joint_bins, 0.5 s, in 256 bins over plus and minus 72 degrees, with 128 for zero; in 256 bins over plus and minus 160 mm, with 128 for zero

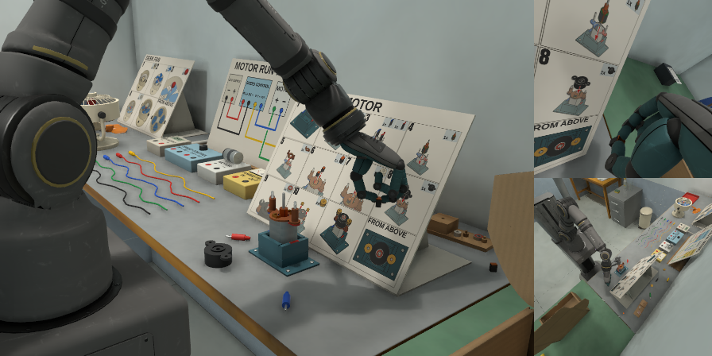R joints -25 27 -21 107 -43 36 96, 523 -41 141, 1 -1 -100, 55 -83 2, 0, tips 15 30 90, 16 46 92, 5 38 53. Torso joints 572. Base. Camera -30 -522 411, 56 77 -30, 81 -58 -1

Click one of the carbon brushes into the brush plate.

110 136 132 113 144 168 161 0 128 128 128 128 128 128 128 128 128 128 128 128 128
